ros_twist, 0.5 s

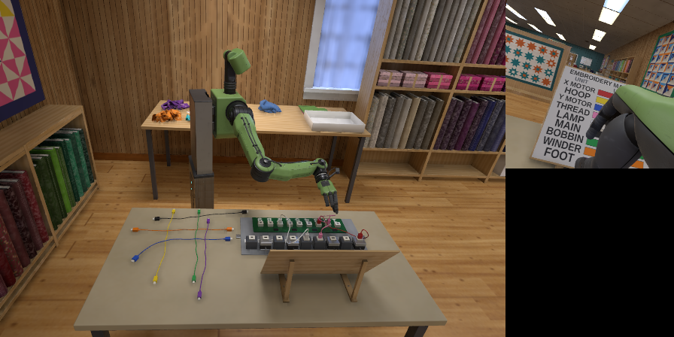R 370 -671 1040, 12 -56 -82, -38 -79 48, 15, tips 15 25 124, 15 68 125, 6 43 74, -10 41 66. Base. Camera -330 -1581 1801, 28 83 -47, 95 -29 6

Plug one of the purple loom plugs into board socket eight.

twist: {linear: {x: 0.000, y: 0.000, z: -0.002}, angular: {x: 0.00, y: 0.00, z: 0.00}}
gripper: {position: 0.015}
thumb: {thumb_x: 0.000, thumb_y: 0.000, thumb_z: 0.000}
index: {index_x: 0.000, index_y: 0.000, index_z: 0.000}
middle: {middle_x: 0.000, middle_y: 0.000, middle_z: 0.000}
ring: {ring_x: 0.000, ring_y: 0.000, ring_z: 0.000}
cmd_vel: {linear: {x: -0.076, y: 0.011}, angular: {z: -0.604}}
